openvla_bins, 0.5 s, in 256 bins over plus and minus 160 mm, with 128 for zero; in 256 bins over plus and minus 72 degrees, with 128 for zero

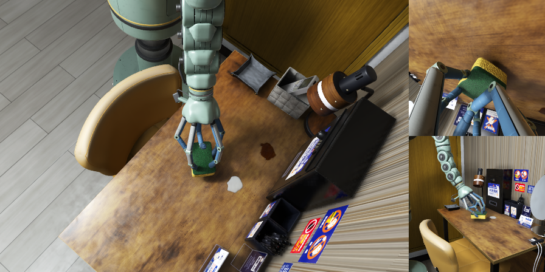R -9 63 847, -1 83 56, 99 8 -10, 52, tips 0 -28 193, -37 12 116, 19 26 193, -22 30 191, -35 -12 191. Camera 862, 11 -36 -93

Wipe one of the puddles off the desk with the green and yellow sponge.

135 139 127 128 125 118 52 128 128 128 128 128 128 128 128 128 128 128 128 128 128 128
